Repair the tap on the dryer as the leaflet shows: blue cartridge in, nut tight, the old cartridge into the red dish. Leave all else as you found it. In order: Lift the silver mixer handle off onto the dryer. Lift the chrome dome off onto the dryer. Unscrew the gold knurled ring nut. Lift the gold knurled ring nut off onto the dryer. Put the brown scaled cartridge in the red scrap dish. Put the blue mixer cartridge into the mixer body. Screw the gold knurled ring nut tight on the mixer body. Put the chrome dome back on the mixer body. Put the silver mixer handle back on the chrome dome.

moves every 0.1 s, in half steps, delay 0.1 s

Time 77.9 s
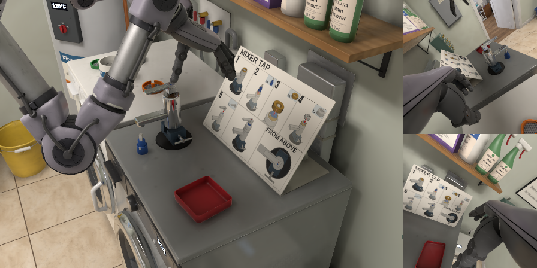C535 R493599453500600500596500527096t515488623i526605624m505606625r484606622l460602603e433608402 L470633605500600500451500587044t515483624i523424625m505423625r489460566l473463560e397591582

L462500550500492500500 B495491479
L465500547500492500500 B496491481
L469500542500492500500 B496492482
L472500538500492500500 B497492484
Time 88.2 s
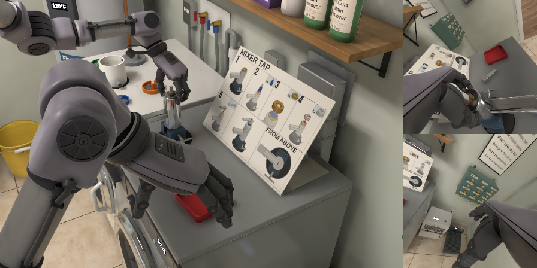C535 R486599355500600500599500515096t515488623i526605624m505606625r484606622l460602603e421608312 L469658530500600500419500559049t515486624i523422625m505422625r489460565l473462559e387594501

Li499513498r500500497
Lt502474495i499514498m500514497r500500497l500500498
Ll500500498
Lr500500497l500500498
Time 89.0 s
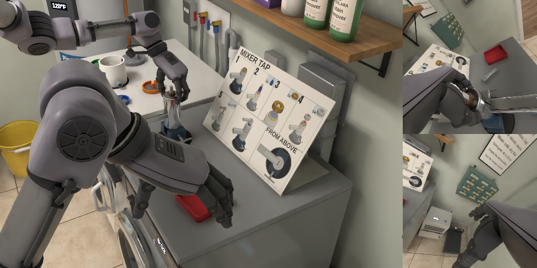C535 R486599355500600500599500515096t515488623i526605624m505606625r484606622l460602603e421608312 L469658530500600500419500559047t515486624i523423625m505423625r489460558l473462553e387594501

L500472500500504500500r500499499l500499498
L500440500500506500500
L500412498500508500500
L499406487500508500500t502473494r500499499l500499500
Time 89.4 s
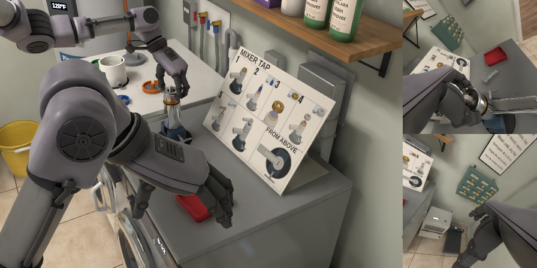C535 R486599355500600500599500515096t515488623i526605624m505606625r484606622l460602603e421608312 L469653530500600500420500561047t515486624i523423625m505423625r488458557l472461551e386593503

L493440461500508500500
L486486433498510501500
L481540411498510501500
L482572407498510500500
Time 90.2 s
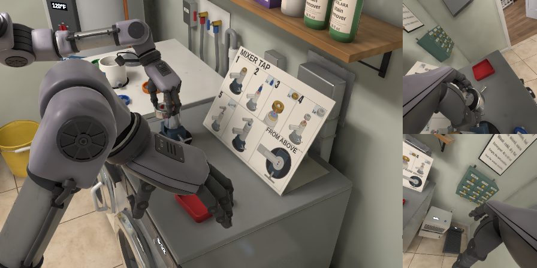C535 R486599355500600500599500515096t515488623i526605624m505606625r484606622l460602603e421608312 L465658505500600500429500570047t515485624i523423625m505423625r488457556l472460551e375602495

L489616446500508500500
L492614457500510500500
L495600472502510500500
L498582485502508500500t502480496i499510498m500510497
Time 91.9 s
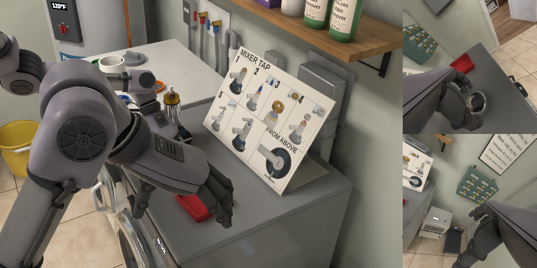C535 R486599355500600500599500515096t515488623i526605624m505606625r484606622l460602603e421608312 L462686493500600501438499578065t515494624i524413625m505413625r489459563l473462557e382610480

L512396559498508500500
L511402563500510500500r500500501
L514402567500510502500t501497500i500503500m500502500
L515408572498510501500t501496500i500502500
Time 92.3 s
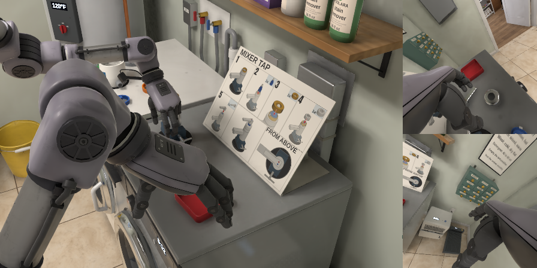C535 R486599355500600500599500515096t515488623i526605624m505606625r484606622l460602603e421608312 L464663506500600501443500582067t515494624i524413625m505412625r489460566l473463559e382601494

L515408578498510500500t501487500i500506500m500506499r500500498l500500499
L516416584500510500500t500498500i500501500m500502500r500501500l500500501
L516432584500508500500l500500501
L513470569500506500500r500500501
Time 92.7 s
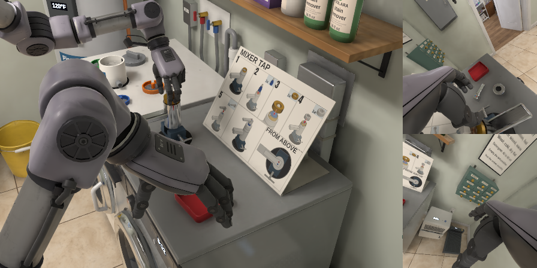C535 R486599355500600500599500515096t515488623i526605624m505606625r484606622l460602603e421608312 L468645522500600500449500586055t515487624i524417625m505416625r489460565l473463560e391590504

L509514548500504500500t500498500i500503500m500502500
L505554520t500495500i500505500m500505500l500500499
L502572507t500495500i500505500m500505500
L500570500t500495500i500505500m500505500
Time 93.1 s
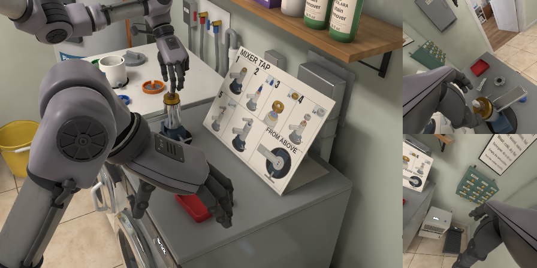C535 R486599355500600500599500515096t515488623i526605624m505606625r484606622l460602603e421608312 L469649530501600499451501587052t515486624i524419625m505419625r489460566l473463560e402587502

L500554498t500496500i500505500m500505500
L502528500502502500500t500496500i500505500m500505500
Lt500501500i500505500m500505500
Li500499500m500502500
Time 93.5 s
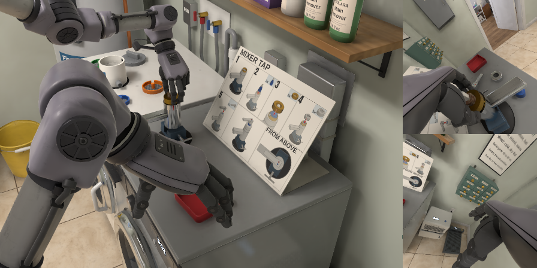C535 R486599355500600500599500515096t515488623i526605624m505606625r484606622l460602603e421608312 L469658530500600499452501588045t515484624i523424625m505424625r489460566l473463559e407586499

Lt500490499i500504500m500504499r500500499
Lt501478496i499508498m500507497r500500497l500500498
Lt502472493i499513497m500511496
Lt502474494r500500497l500500497
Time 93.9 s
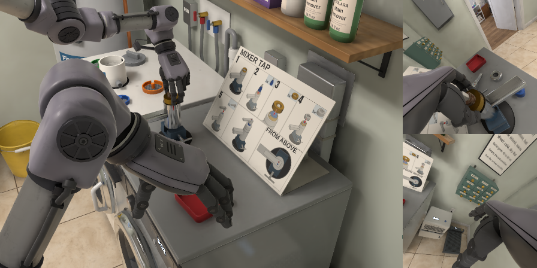C535 R486599355500600500599500515096t515488623i526605624m505606625r484606622l460602603e421608312 L469658530500600500452500588042t515483624i523425625m505426625r489460565l473463559e407585499

Lt503474494i499514498m500512497r500500497
L500500500500492500500t504469491i499517496m500515495l500500498
L500502500500464500500t505462487i498520495m500518494r500500497l500500498
L500502502500434500500t505461487i498520495m500518494l500500498
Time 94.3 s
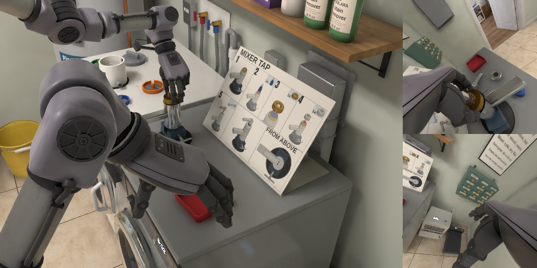C535 R487599355500600500599500515096t515488623i526605624m505606625r484606622l460602603e421608312 L469658530500600500451500587041t514482624i523426625m505427625r489460561l473463556e406586499

L500500500500416500500i498521495r500499497l500499498
L500500500500408500500l500499498
L500500498500398498500
L500500498500392498500t505461486r500499498l500499498
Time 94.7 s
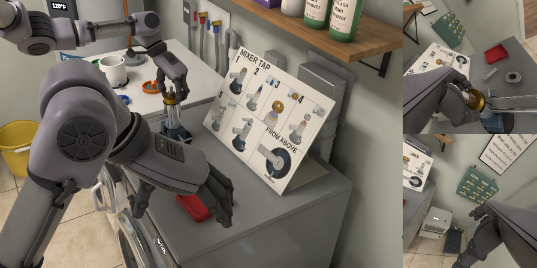C535 R486599355500600500599500515096t515488623i526605624m505606625r484606622l460602603e421608312 L469658531499600500413499550040t514482624i523426625m505427625r488459558l473462553e384595501

L500500498500392498500
L502500500500392498500t503479496i499511498m500509498r500499500l500499500
L502500500500386498500t501500500i500501500m500501500r500501501l500501501
L513500499502410499500t501500500i500499500m500499500
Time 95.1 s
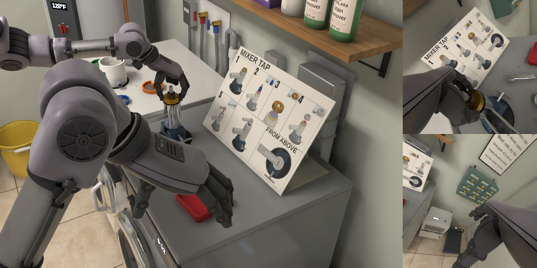C535 R486599355500600500599500515096t515488623i526605624m505606625r484606622l460602603e421608312 L469658531500600499406499467041t514482624i523426625m505427625r488458557l472461552e372606490

L536502497502464499500t501500500i500499500
L555502495502512500500t501498500i500498500m500499500
L556498500502532500500t502495500i500498500m500498500
L548498506502536499500t501492500i500495500m500495500r500500501
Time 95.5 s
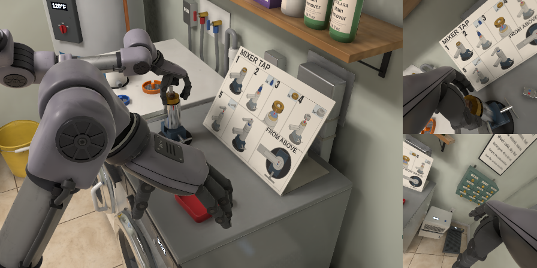C535 R486599355500600500599500515096t515488623i526605624m505606625r484606622l460602603e421608312 L474659530500600499416499446054t514495624i523425625m505426625r488459557l473462552e379608485

L536496520502536499500i501493500m500493500r500501504l500500503
L525496531502538499500t495486499i500495500r500501506l500501505
L513494538502538499500t494482500i500498500r500501506l500501505
L497492543504538499500t486477499r500500504l500500504
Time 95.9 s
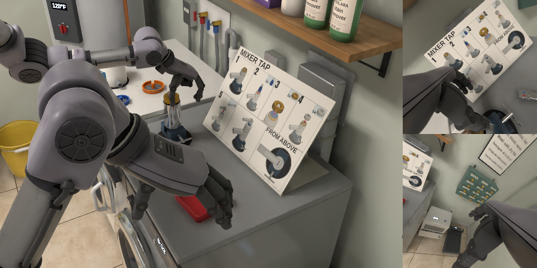C535 R486599354500600499599500515096t515488623i526605624m505606625r484606622l460602603e421608312 L482660530500600498404499471068t529502624i524418625m505419625r489460562l473463556e387604488

L481490541507540498500t480474499r500500503
L470488536507542498500t474472499
L462490529506544500500t470473498
L462490519506546500500t466479498
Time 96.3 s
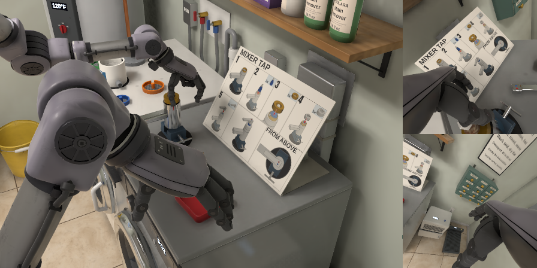C535 R486599354500600499599500515096t515488623i526605624m505606625r484606622l460602603e421608312 L479660530500600497400500492053t541487622i524418625m505419625r489460566l473462559e383601494

L467490506506546500500
L476492496506546500500t465496500
L484496490506544500500t470506501
L497494489506542500500t475514502
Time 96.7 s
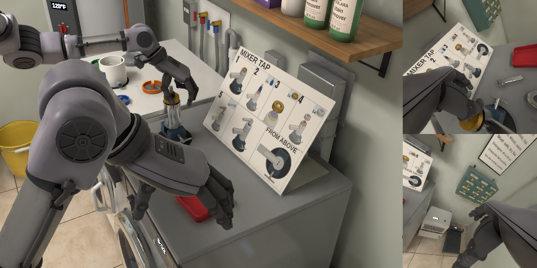C535 R487599354500600499599500515096t515488623i526605624m505606625r484606622l460602603e421608312 L474659526500600498401501516032t529466621i524418625m505419625r489460566l473462559e379600496

L511494488504540501500t479520502
L523494491502540500500t481523502
L529496499502540500500t483523500
L530496512502540500500t483521499
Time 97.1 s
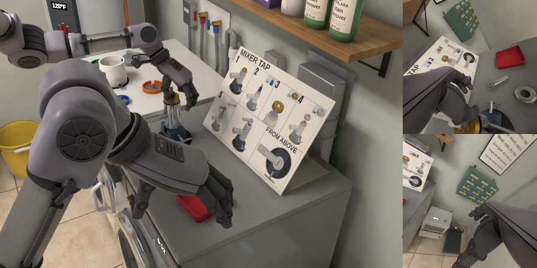C535 R486599355500600500599500515096t515488623i526605624m505606625r484606622l460602603e421608312 L475659520500600499409500540042t517475623i524418625m505419625r489460566l473462559e384600495

L524496527504538501500t485521498
L509498537502538500500t488522498
L491502537502538500500t493522498
L476504529500538500500t499517499
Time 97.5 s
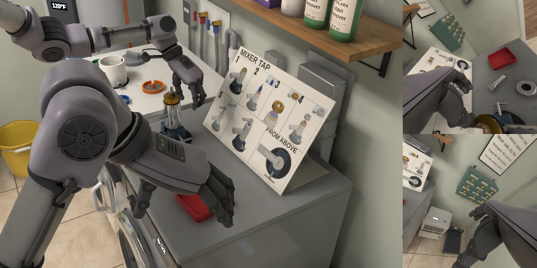C535 R487599355500600500599500515096t515488623i526605624m505606625r484606622l460602603e421608312 L482658523500600500422500562052t501485622i524418625m505419625r489460566l473462559e400594495

L468502519500536500500t503508500
L465498510500536500500t513492503
L459498500500536502500t514487503
L464498495500530502500t511488502
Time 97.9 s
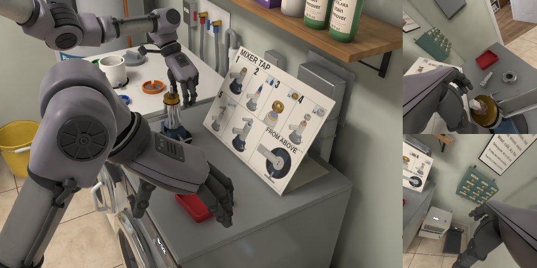C535 R486599355500600500599500515096t515488623i526605624m505606625r484606622l460602603e421608312 L474658527501600500443500582064t507497623i524418625m505419625r489460566l473462559e406588498

L481500493t508490501
Lt507490500
Lt506488500
Lt505487500
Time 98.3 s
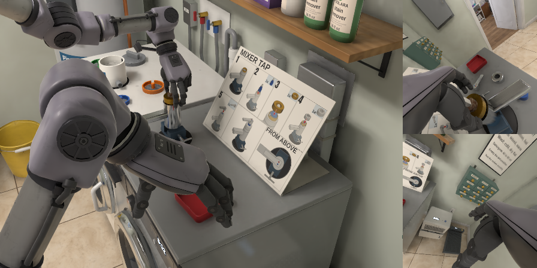C535 R486599355500600500599500515096t515488623i526605624m505606625r484606622l460602603e421608312 L471658527500600501452500588061t513495624i524418625m505419625r489460566l473462559e405588498

Lt504486500
Lt504485500
L504502493t503484499
Lt503484499
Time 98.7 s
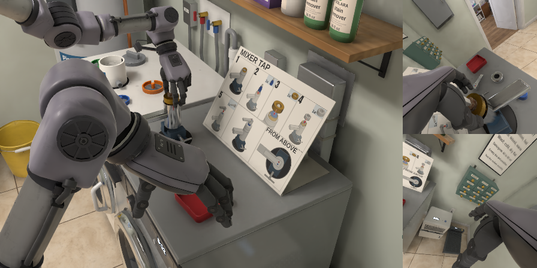C535 R486599355500600500599500515096t515488623i526605624m505606625r484606622l460602603e421608312 L470658528500600501452499588059t516493624i524418625m505419625r489460566l473462559e405588498

Lt502483499
Lt502483499
L500502484t502482499
L492504473
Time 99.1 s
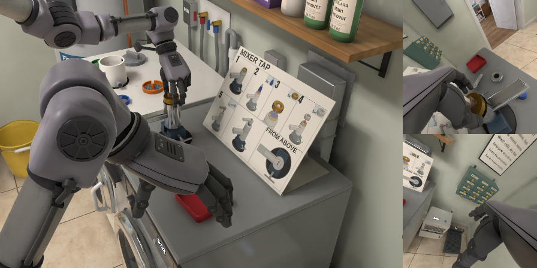C535 R486599355500600500599500515096t515488623i526605624m505606625r484606622l460602603e421608312 L470658528500600501452499588058t516491624i524418625m505419625r489460566l473462559e404589498

L491506461t501481498
L499504454t501480498
L516502454t498480498
L531500460
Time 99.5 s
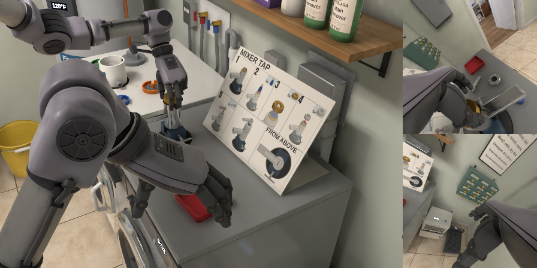C535 R486599355500600500599500515096t515488623i526605624m505606625r484606622l460602603e421608312 L467659522499600501451499587051t521485624i524418625m505419625r489460566l473462559e396594497

L541496477t494491499
L543496494t493499500
L538498512t494505501
L531500524t495510501
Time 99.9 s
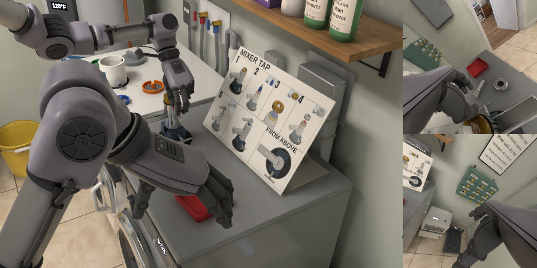C535 R486599355500600500599500515096t515488623i526605624m505606625r484606622l460602603e421608312 L475658518500600500452500587036t516470623i524418625m505419625r489460566l473462559e405592494

L516500535t496513501
L502500540t498516501
L484500537t500518501
L469500531t502520501
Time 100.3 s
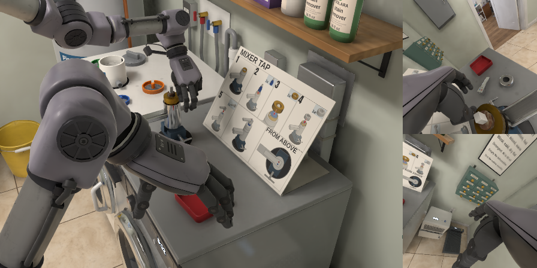C535 R487599355500600500599500515096t515488623i526605624m505606625r484606622l460602603e421608312 L479658524501600500452501588042t510476623i524418625m505419625r489460566l473462559e415583495

L458504518t505518501
L458504504t507512501
L465504485t509504501
L471502474t507498501
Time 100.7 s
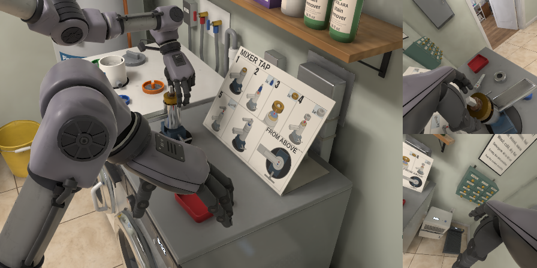C535 R486599355500600500599500515096t515488623i526605624m505606625r484606622l460602603e421608312 L471658527500600500452500588064t513498624i524418625m505419625r489460566l473462559e404589498

L484500467t505494501
L497500464t502491500
L513500464t500490500
L526500470t498487500
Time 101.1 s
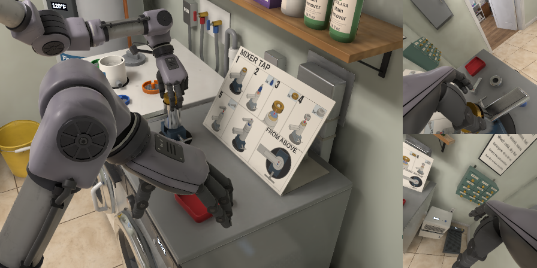C535 R486599355500600500599500515096t515488623i526605624m505606625r484606622l460602603e421608312 L468658522500600501452499587065t519499624i524418625m505419625r489460566l473462559e397593498

L540498481t496486500
L547498495t492486500
L546496516t491488500
L537496532t488496500
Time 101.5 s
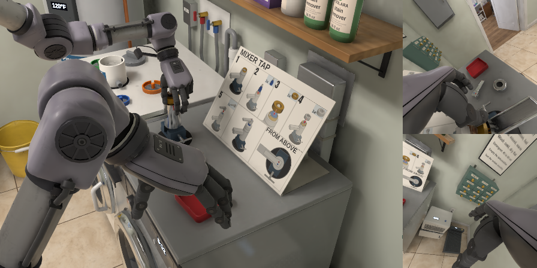C535 R486599355500600500599500515096t515488623i526605624m505606625r484606622l460602603e421608312 L473658517499600500450500587051t528485624i524418625m505419625r489460566l473462559e401594495

L514498543t489506500
L494500542t489511501
L479500542t492516501
L470502544t497518501
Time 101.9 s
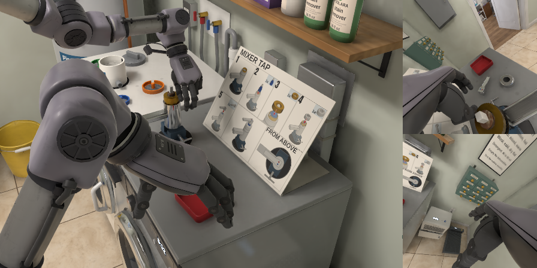C535 R487599355500600500599500515096t515488623i526605624m505606625r484606622l460602603e421608312 L479657523501600500451501587039t512472622i524418625m505419625r489460566l473462559e413585495

L466504543t501516501e532444519
L470502536t504511500e529448518
L478500521500498500500t506502501e476508513
L476500496500500500500t506497500e422570507
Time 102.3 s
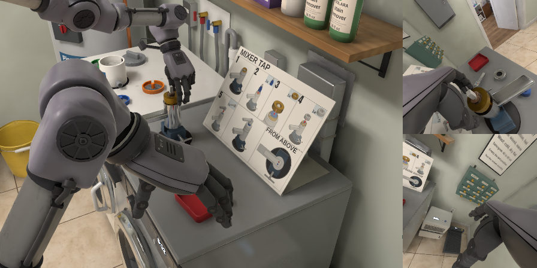C535 R487599355500600500599500515096t515488623i526605624m505606625r484606622l460602603e421608312 L473658532500600500451500587058t509492624i524418625m505419625r489460566l473462559e418575499

L472502481t504495501
L476500480500502500500t502496500
L479500486
L477500486
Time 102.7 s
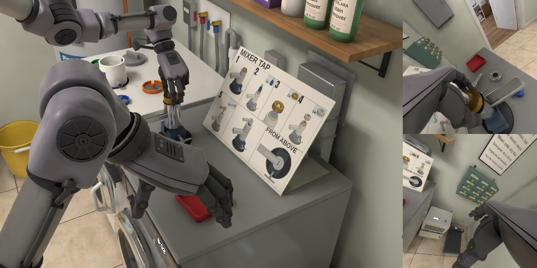C535 R486599355500600500599500515096t515488623i526605624m505606625r484606622l460602603e421608312 L468658530500600500452500588055t514488624i524418625m505419625r489460566l473462559e404587500

L482500466
L489500439
L506504421
L535504426
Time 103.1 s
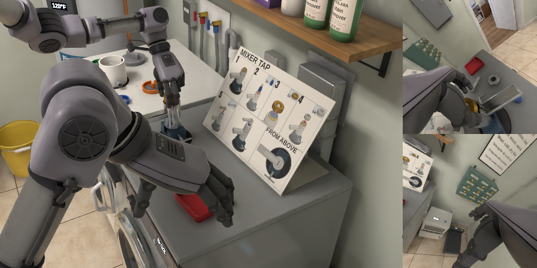C535 R487599355500600500599500515096t515488623i526605624m505606625r484606622l460602603e421608312 L465657523500600501452499588054t515487624i524418625m505419625r489460566l473462559e392593500

L572498460
L585500497
L570500524
L544496538
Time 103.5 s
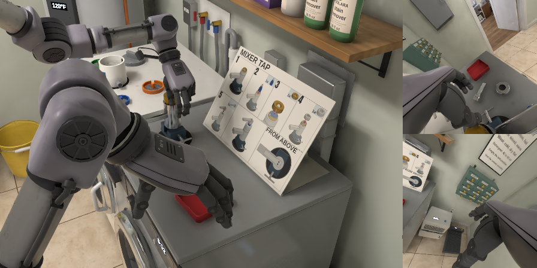C535 R486599355500600500599500515096t515488623i526605624m505606625r484606622l460602603e421608312 L476658514500600500452500588054t515487624i524418625m505419625r489460566l473462559e402594493

L518498542
L510500535
Le565418504
L501498504
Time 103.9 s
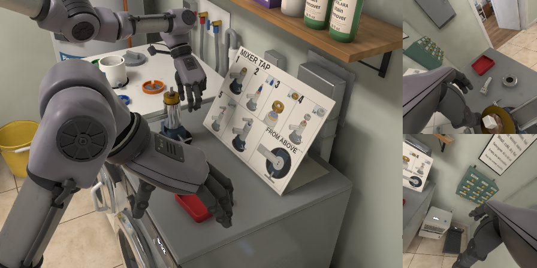C535 R486599355500600500599500515096t515488623i526605624m505606625r484606622l460602603e421608312 L482658522501600500452501588054t515487624i524418625m505419625r489460566l473462559e424575494

hold
hold
L500500502
L490502508e470536505
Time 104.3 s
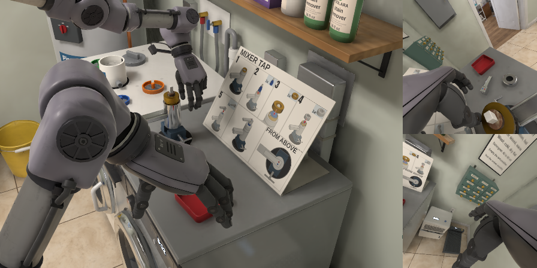C535 R486599355500600500599500515096t515488623i526605624m505606625r484606622l460602603e421608312 L482657522500600500452500588054t515487624i524418625m505419625r489460566l473462559e425573493

L478502513e450556508
L469502517e450546512
L470500519e461526515
L464502520t503504500
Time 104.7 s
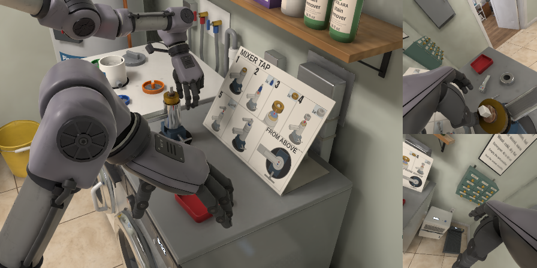C535 R487599355500600500599500515096t515488623i526605624m505606625r484606622l460602603e421608312 L479657525501600500452500588050t512484624i524418625m505419625r489460566l473462559e416581495

L461502517t505500501i500502500m500501500
L455502515t507496501i500505500m500505500
L457500516t508498501
L470500511t506499500i500505500m500505500
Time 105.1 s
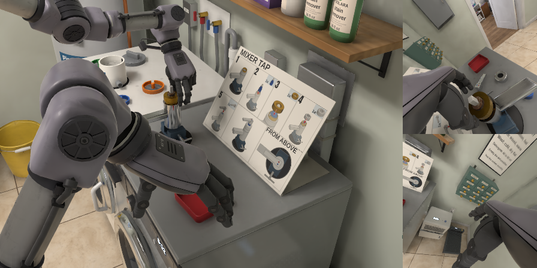C535 R487599355500600500599500515096t515488623i526605624m505606625r484606622l460602603e421608312 L473657529501600501452500588054t509490624i523420625m505420625r489460566l473462559e410585498

Li500505500m500505500
Li499505500m500505500
Li499505500m500504500
Li500500499m500501500
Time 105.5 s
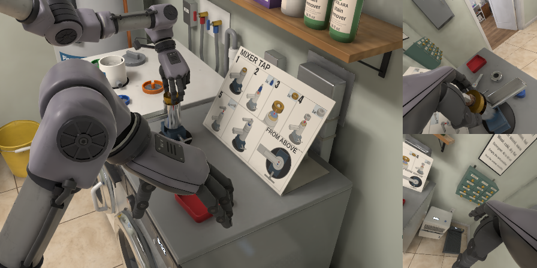C535 R486599355500600500599500515096t515488623i526605624m505606625r484606622l460602603e421608312 L469657530500600500452500588047t515489624i523426626m505427625r489460566l473462559e405587500

Lt501492500i500503499m500502499
Lt501483498i499508498m500506498r500500498l500500498
Lt502475496i499512498m500510497r500500497
L500500502500496500500t502475495i499514497m500512496r500500497l500500497
L501500504502466500500t502475495i499515497m500514496r500500497
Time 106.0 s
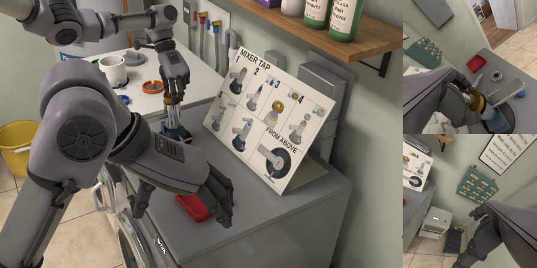C535 R486599355500600500599500515096t515488623i526605624m505606625r484606622l460602603e421608312 L469657530500600500452500588041t515484624i523427625m505428625r489460564l473462558e405586500

L501500504502430500500i499516497r500500497l500500498
L500500502502408500500r500500497l500500498
L500500502500396498500r500500497l500500498
L500500502500390498500
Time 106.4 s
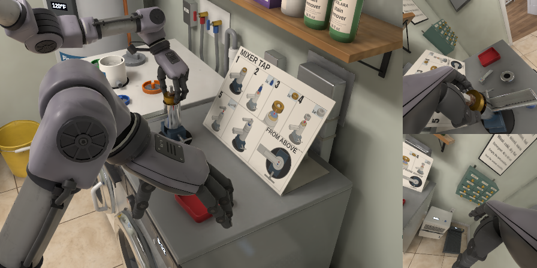C535 R486599355500600500599500515096t515488623i526605624m505606625r484606622l460602603e421608312 L470657530499600501422498562040t515484624i523427625m505429625r489460560l473462555e389593501

L500500502500390498500t501474494r500499498l500499498
L500500502500390498500
L500500502501390496500
L500500502502386499500r500499499l500499499
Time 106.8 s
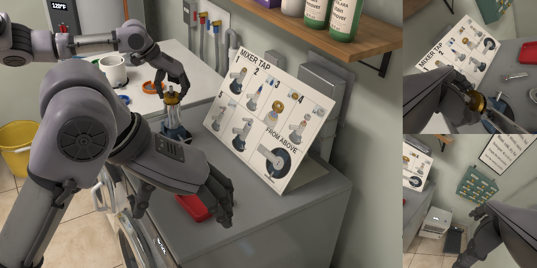C535 R487599355500600500599500515096t515488623i526605624m505606625r484606622l460602603e421608312 L470657530499600499402499480040t514484624i523428626m505429625r488459558l473461552e372604493

L498500501502382500500
L498500501502378500500
L498500501504376501500t504474494r500499499l500499499
L498500500504374501500
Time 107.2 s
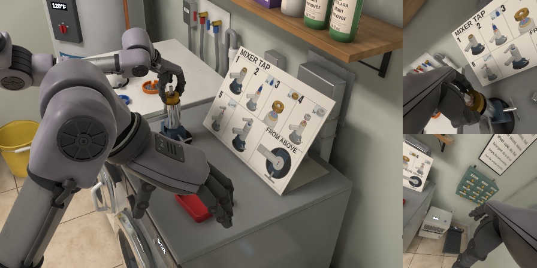C535 R486599355500600500599500515096t515488623i526605624m505606625r484606622l460602603e421608312 L469657531500600499449499414040t514484624i523428626m505429625r488458557l472460552e383611477

L498500500501376502500
L500500500501374502500
L500500498501378502500
L500500498502376500500
